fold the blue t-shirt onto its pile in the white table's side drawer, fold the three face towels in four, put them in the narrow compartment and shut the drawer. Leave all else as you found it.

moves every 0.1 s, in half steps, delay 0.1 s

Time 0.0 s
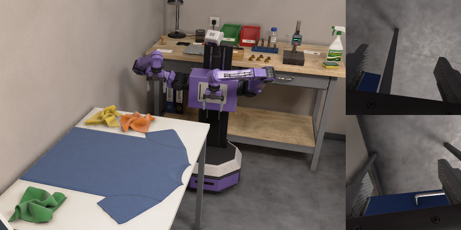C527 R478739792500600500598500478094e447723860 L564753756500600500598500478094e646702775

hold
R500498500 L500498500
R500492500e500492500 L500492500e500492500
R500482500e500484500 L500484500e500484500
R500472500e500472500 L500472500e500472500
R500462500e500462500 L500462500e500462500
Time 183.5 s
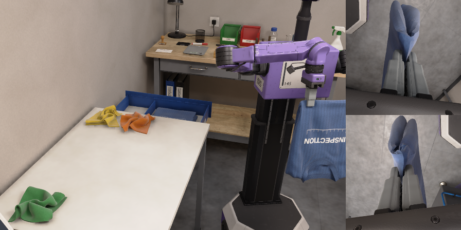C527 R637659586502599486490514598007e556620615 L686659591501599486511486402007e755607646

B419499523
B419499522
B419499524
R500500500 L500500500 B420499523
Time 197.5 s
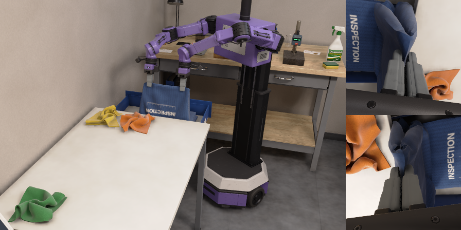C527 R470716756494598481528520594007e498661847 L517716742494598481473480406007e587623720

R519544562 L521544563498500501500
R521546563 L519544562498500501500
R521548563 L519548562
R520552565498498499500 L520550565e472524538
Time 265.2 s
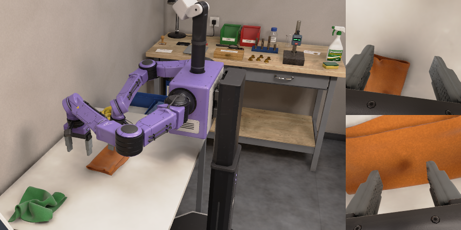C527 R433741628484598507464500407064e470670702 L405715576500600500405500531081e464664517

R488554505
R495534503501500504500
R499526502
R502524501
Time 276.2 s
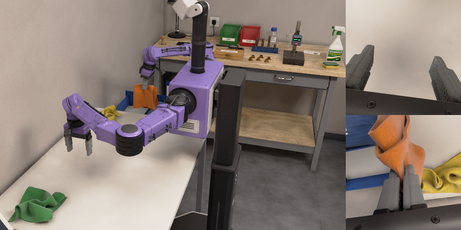C527 R464711740482598511469505405008e552663767 L405715577500600500405500531081e464664517

R514508615507500498500
R498514610507500496500
R481522605
R466530598507498498500
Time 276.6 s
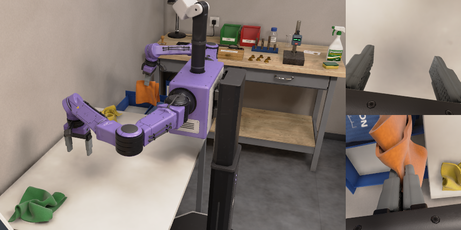C527 R465712755482598513469507405008e556664766 L405715577500600500405500531081e464664517

R459534596507498498500
R457536596509498498500
R457534596509500498500
R457534596e455510505 Le498500499
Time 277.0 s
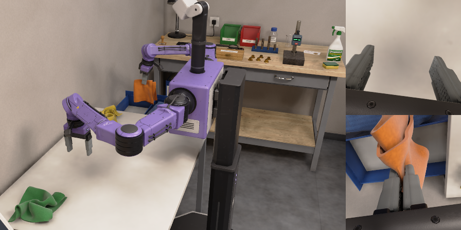C527 R459717772484597516470511405008e551664767 L405715577500600500405500531081e464664517

R457534596508500500500
R455536595508500500500
R455536595509500498500
R455536593
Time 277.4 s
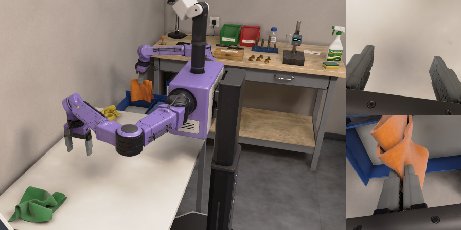C527 R452723786485597519470514406008e543665768 L405715577500600500405500531081e464664517

R457532589507500498500
R468524566506500500500
hold
hold
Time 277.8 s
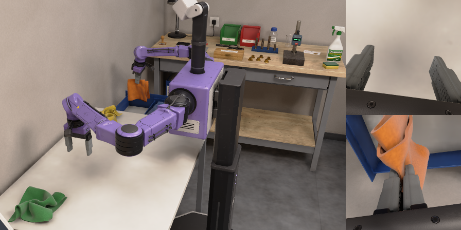C527 R446727799486597521470516406008e535666767 L405715577500600500405500531081e464664517

R497500503
hold
hold
hold
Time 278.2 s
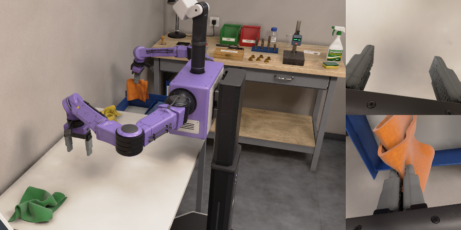C527 R446728800485596522470517406008e535666767 L405715576500600500405500531081e464664517

hold
hold
hold
hold
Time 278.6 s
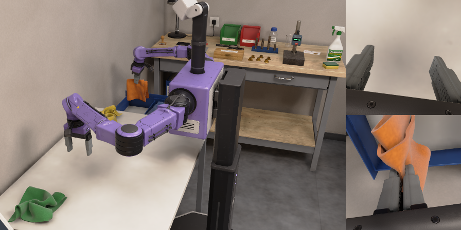C527 R445728800485596522470517406008e535666767 L405715577500600500405500531081e464664517

hold
hold
hold
hold
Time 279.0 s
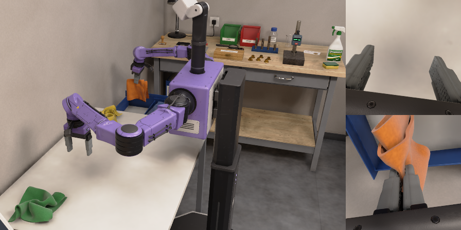C527 R445728800485596522470517406008e535666767 L405715577500600500405500531081e464664517

hold
hold
hold
hold
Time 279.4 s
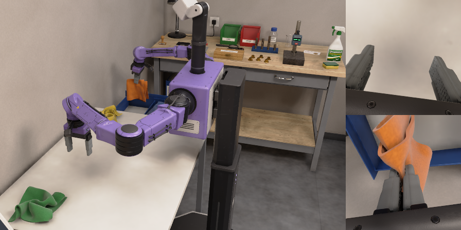C527 R445728800485596522470517406008e535666767 L405715577500600500405500531081e464664517

hold
hold
hold
hold
